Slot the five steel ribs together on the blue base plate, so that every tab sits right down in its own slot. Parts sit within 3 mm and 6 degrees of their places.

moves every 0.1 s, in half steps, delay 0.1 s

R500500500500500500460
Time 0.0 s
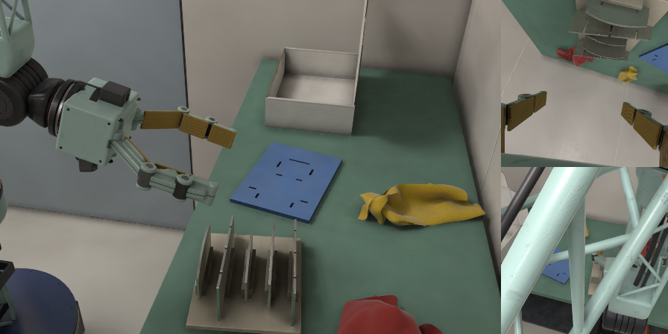C534 R494617427594530486510514598176e409474442

R500502500501496504460
R500504500502492509460
R500506502502484517460
R500510502503478525460
R498512502501474531460
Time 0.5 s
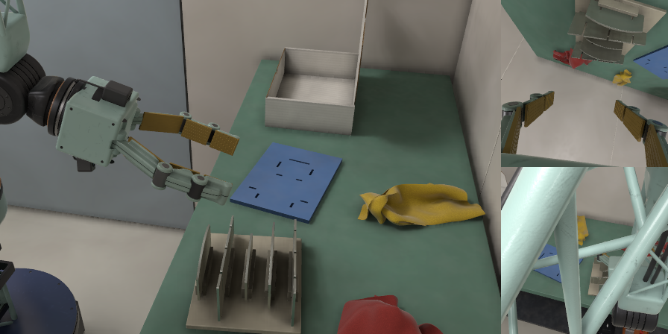C534 R494618427593537493502513599142e405471442

R498512500498472534460
R498512500498472536460
R496510499496472536460
R496510499494474534460
R498510500493474531460
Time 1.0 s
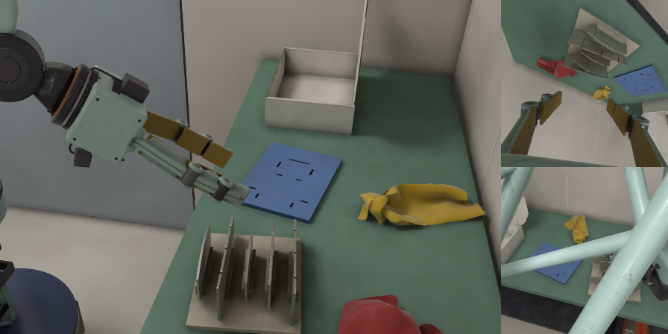C534 R493621427576563515472512595101e393461447

R500510500493476529460
R500510500491476529460
R500510502489476528460
R500512502489476528460
R500512502488476526472
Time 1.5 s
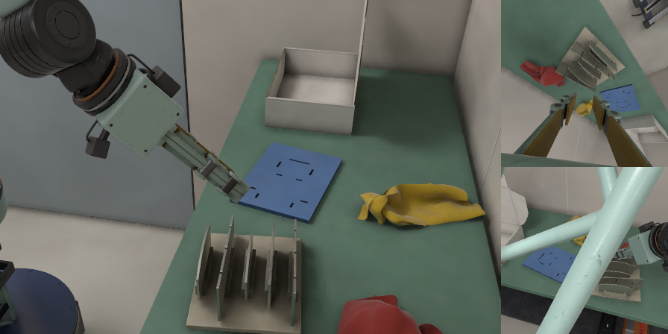C534 R493624427554580524449509586029e395460451

R498514502486476526500
R499514504484474527500
R499514504483474529500
R500516502482472527500
R498518502480470524500
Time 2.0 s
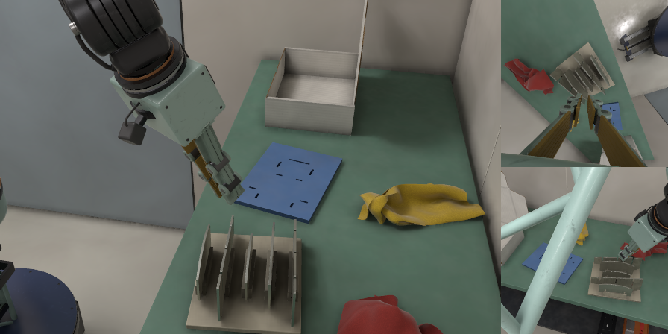C534 R493627427529593522429506570016e403462455

R498520502481470522500
R499522504481470522500
R497526503479468520500
R497530505480466516500
R497530505482464514500
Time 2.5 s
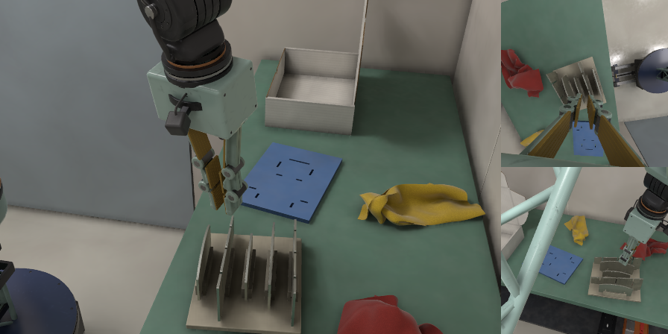C534 R493633427509599511412503547016e413467460

R499534506483462511500
R499540504486462509500
R497540505488464506500
R497540503491466504500
R497532503495474503500
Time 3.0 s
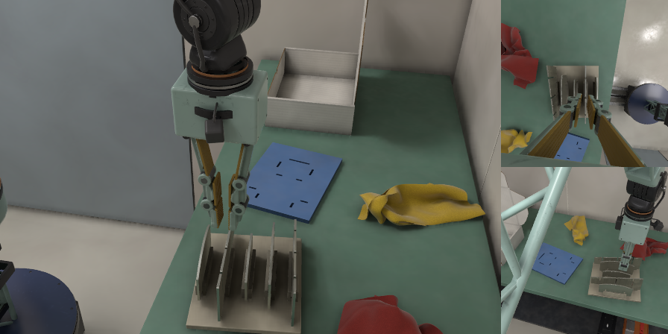C534 R493642427500600501401500515016e420472463

R500522502498482502500
hold
R498502502
hold
hold
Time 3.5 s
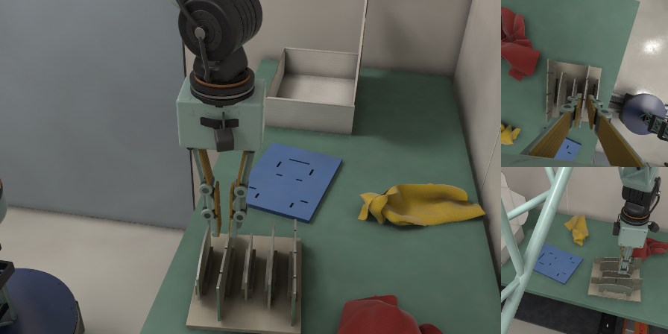C534 R493645427500600500400500507016e422473463

R500514502500500498500
R499530506
R499554506
R498568508
R497570503
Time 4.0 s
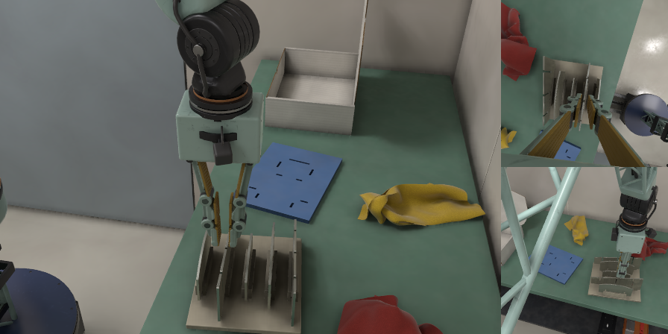C534 R493655429500600500400500507016e427478461

R498556502
R498538500
R500526500
R500512500
hold
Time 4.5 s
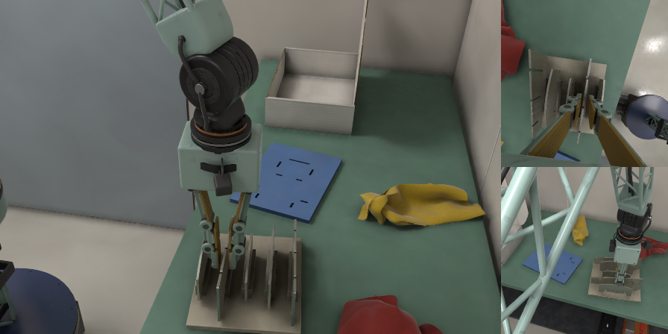C534 R492665429500600500400500507016e431484459

hold
R500500500500500498484
hold
hold
hold
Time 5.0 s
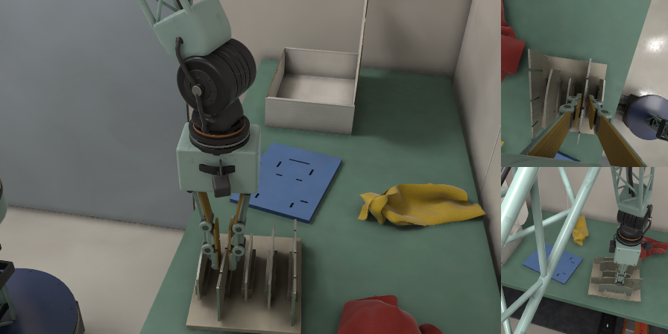C534 R492665429501600501400501507013e431483458

hold
hold
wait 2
R500482500
R500462500
R500432500
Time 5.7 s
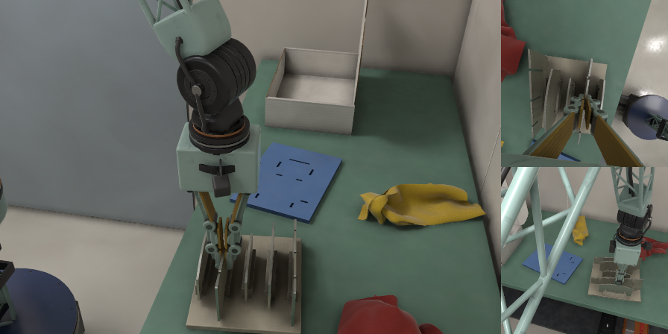C534 R492663429501600500400501507003e429481459

R500414500
R500408500
R500418500
R500440500500500502500
R500462500
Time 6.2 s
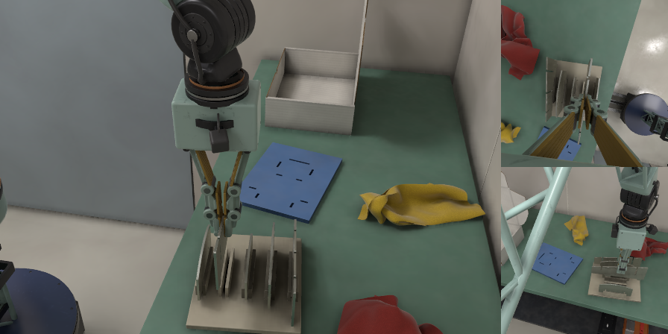C534 R492642429502600500400502507003e419470464

R502484500
hold
hold
hold
R504496517500504500500
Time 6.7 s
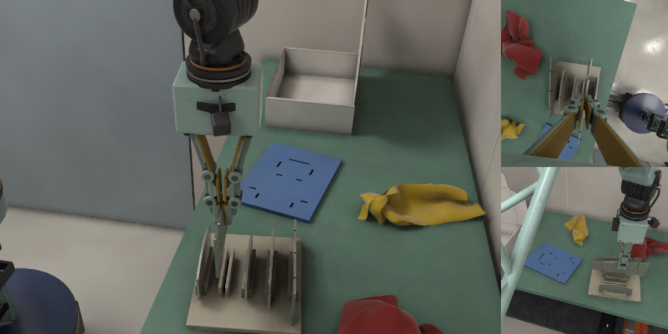C534 R492639429501600500400501507003e419470465

R512496540500506500500
R521498570500508500500
R528498594500510502500
R529498607500512502500
R531496607502512500500
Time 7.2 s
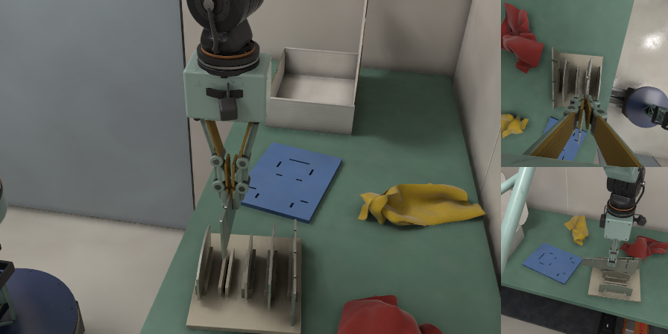C534 R497639445500600499401500515003e422469476

R532498606504512499500
R531498607504512499500
R531498607504512501500
R531498607502512500500
R532504606504512501500
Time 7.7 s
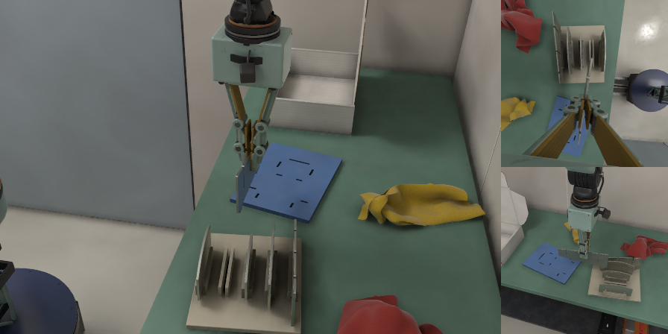C534 R505639473499600499403500526003e427469492

R530510605504512499500
R530520603504512499500
R530530601502510498500
R528550593502510498500
R522564577502508498500
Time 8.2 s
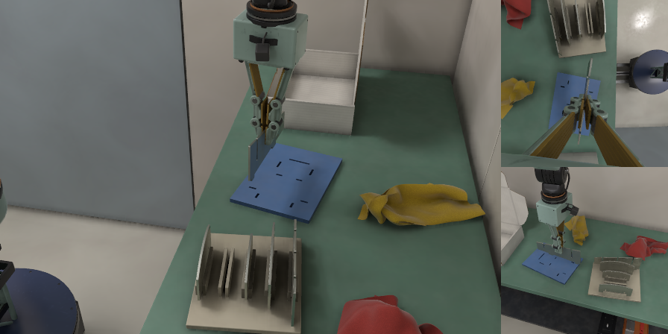C534 R512644497499600500406499535003e433473504

R515570553504506499500
R508566528
R502550509
R500530500
R498512498
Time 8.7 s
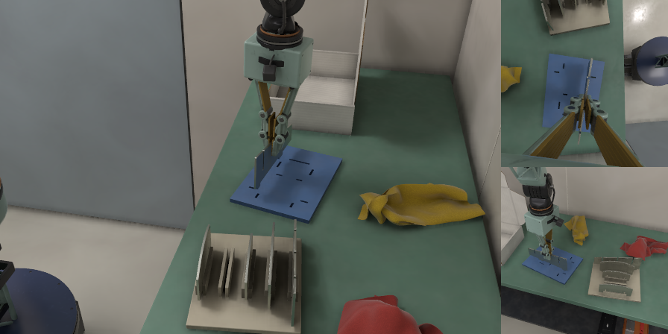C534 R516660510498600501408498539003e444483511

hold
hold
R500496498
hold
hold
R498504500
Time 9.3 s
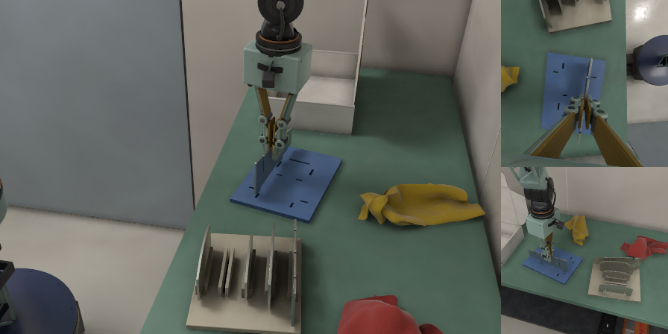C534 R515662510499600501408498539003e444484510

R498508500
R498510500498502500500
R498506500
R500504502
hold
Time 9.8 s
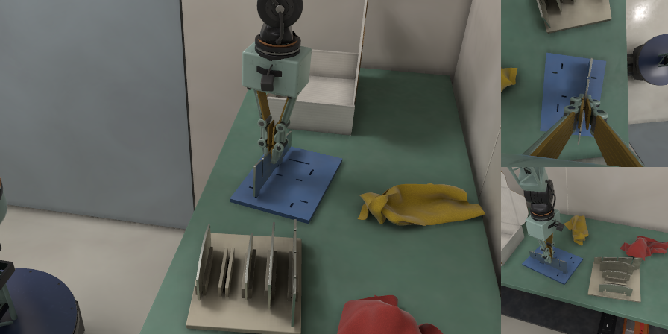C534 R515664509499600501408499540003e446485510

R498500502
hold
hold
R498500500
hold
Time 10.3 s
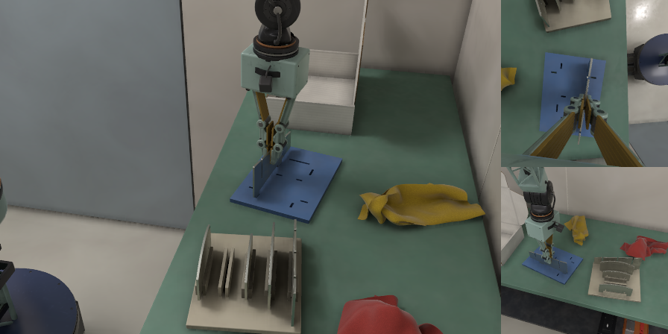C534 R515665510499600501408499540003e446485510

R498500500
R500500500500500500500
hold
hold
hold
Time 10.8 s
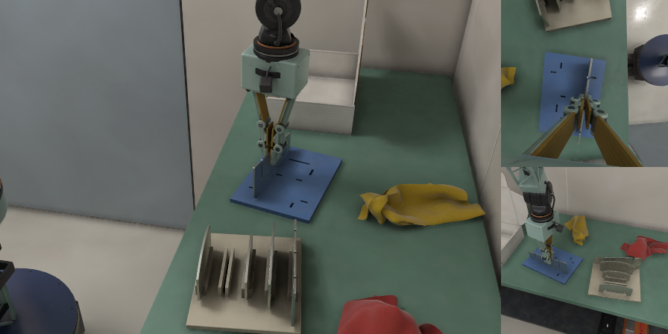C534 R515665510499600501408499540003e446486510

R500502500
R502506498500500502500
R502506498
R502504500
hold
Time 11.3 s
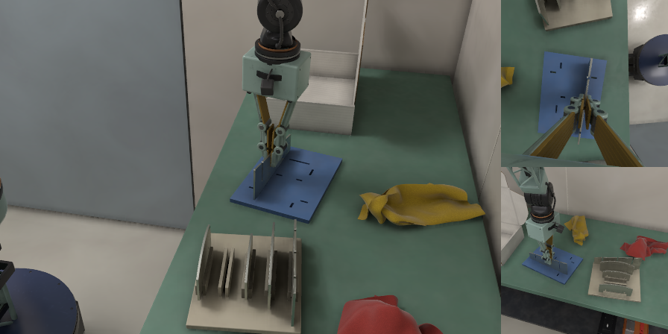C534 R515667510498600501408498540003e447487510

R500502500500500500500
hold
hold
R498504500500500500510
hold
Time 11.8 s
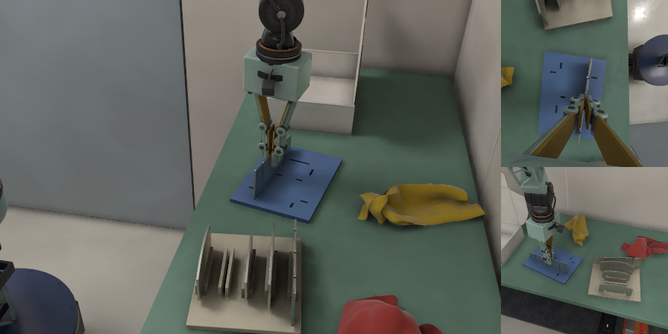C534 R515667510498600501408498540003e447487510

hold
hold
hold
hold
R500480500
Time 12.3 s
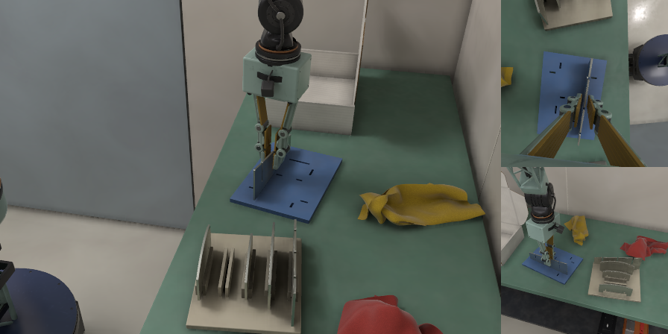C534 R515667510498600501408498540016e447487510

R500456500
R501422494
R502410482500498500500
R503426449500494500500
R507458415500490500500
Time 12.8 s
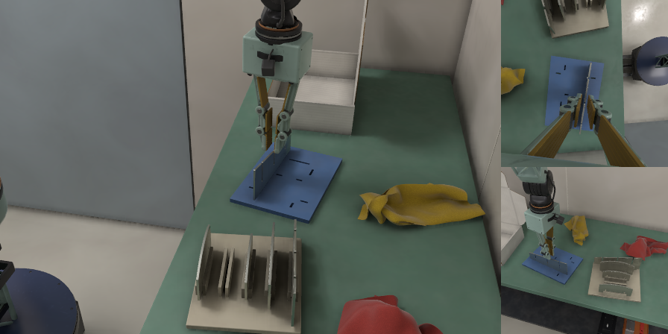C534 R515651507500600501408499539016e438477508

R510488392502488502500
R511498386500488502500
R510502385500488500500
R511502388498488500500
R509502387496486499500
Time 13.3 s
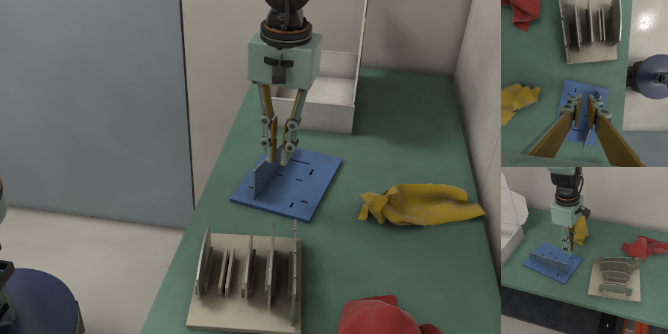C534 R518648483499600502405498530016e438478494

R511504388497486497500
R509504387497488497500
R510502385497488497500
R509504387496488499500
R509502387496488499500
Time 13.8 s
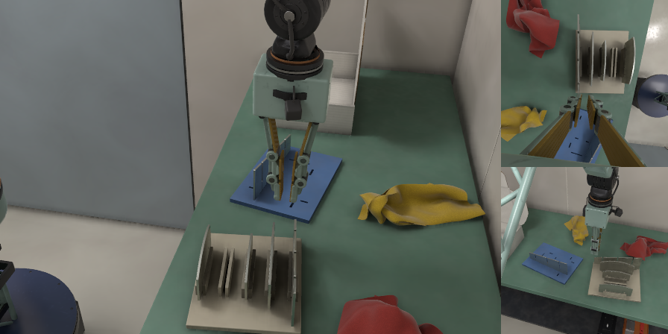C534 R520648450500600502401500517016e438485474

R509502397497488497500
R507502413497490497500
R506502438496492499500
R504502462
R502502482
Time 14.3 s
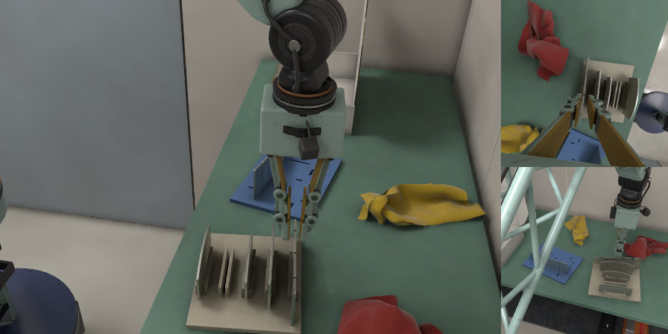C534 R522649428500600502400500508016e439490462

hold
hold
hold
R500518500
R500540500
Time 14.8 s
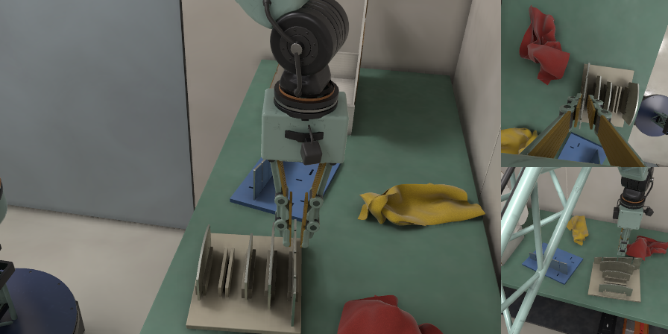C534 R523649427500600500400500508016e439490462

R500560500
R502564500
R500550500
R500534500
R500512500
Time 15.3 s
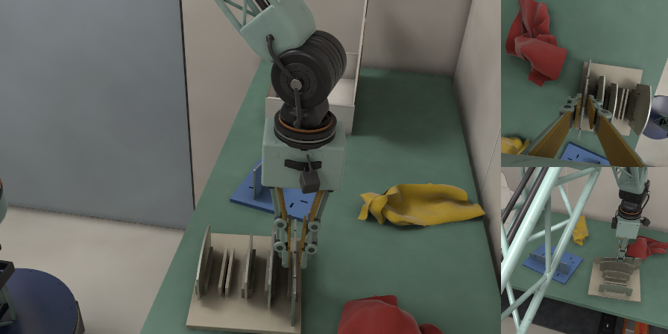C534 R523662427500600500400500508016e444497460

hold
hold
R500500500500500498484
hold
hold
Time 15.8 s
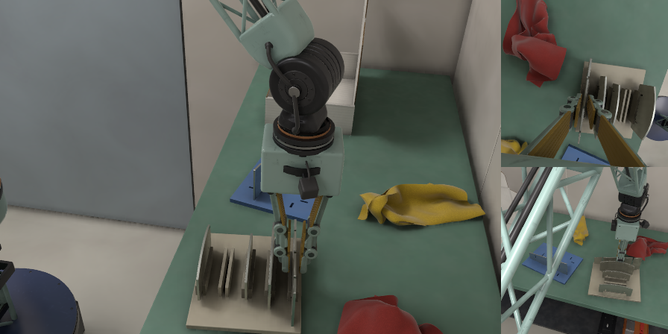C534 R523664427501600500400501508015e444498460

hold
hold
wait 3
R500482500
R500462500
R500432500
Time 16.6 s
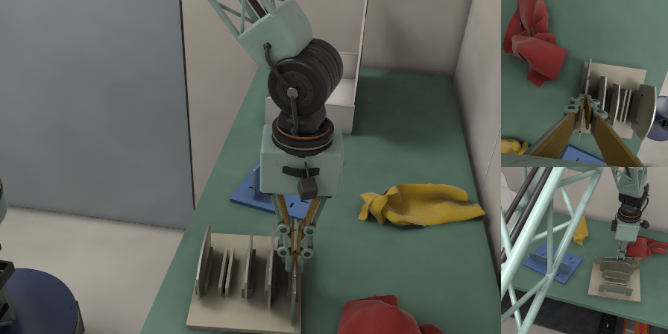C534 R523662427501600500400501508003e443496460

R500412500
R498408502
R500418500
R500444500
R502464498
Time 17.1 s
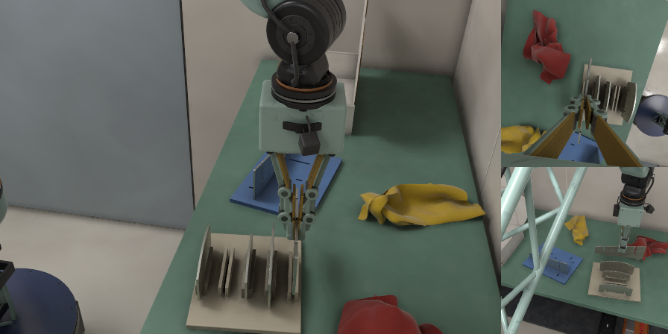C534 R522642427502600500400502508003e435485464

R500484500
R500492500
hold
hold
R504498519500502500500
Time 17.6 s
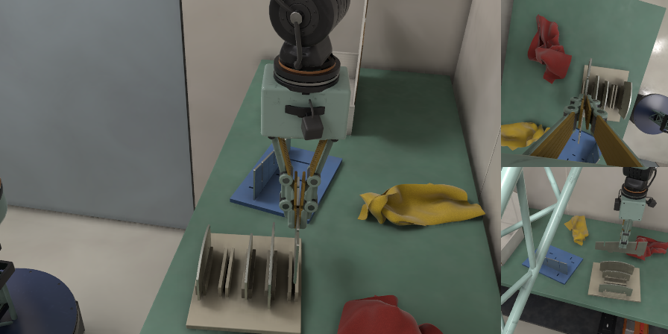C534 R522639427501600500400501508003e435485464

R506498544500504500500
R511496576498508502500
R514496600498512500500
R517496615500514500500
R517498617502514500500
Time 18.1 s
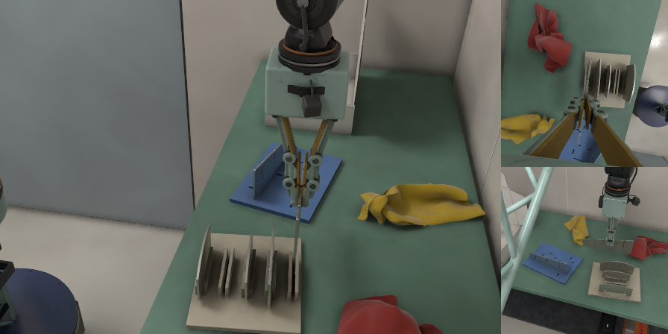C534 R525639447501600499401502517003e436481476

R516498612502514500500
R516498612504514501500
R516500612502514498500
R518504613502514498500
R516516612502512498500
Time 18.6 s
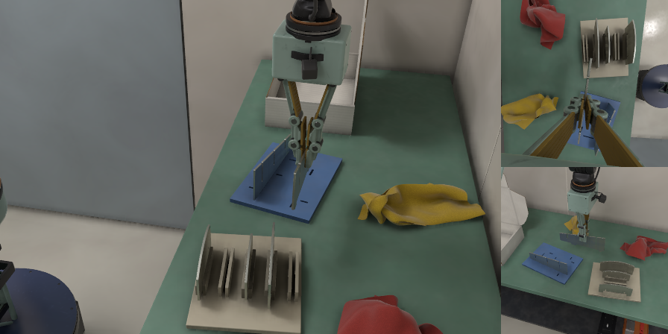C534 R529640473501600499404502528003e438480489

R517526608502512500500
R514546600504512501500
R513560587504510499500
R509572559502508498500
R505568534
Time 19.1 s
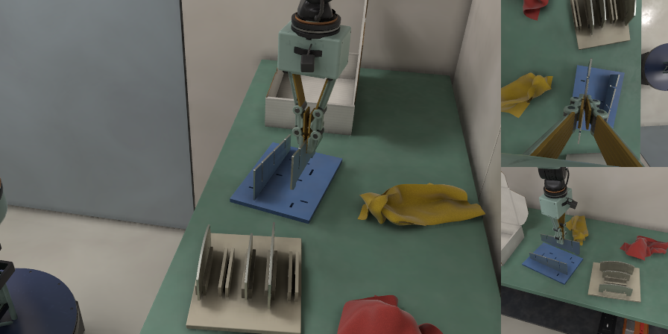C534 R533653500501600498408501539003e447487506

R501552513
R500532502
R498510498502500498500
R500502498
hold
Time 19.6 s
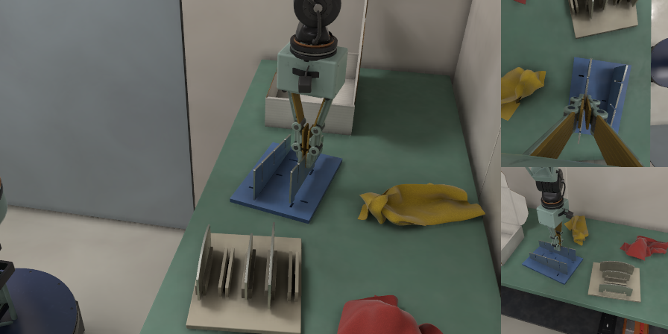C534 R533661502501600500408501540003e451492506

hold
R500504500
R500508500
R500510500
R498506500
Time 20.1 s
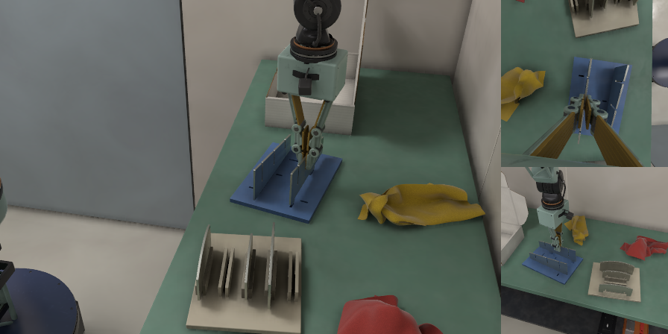C534 R533663502501600500408501540003e451493506

R500504500
R500502500
R498500500
hold
R498498502
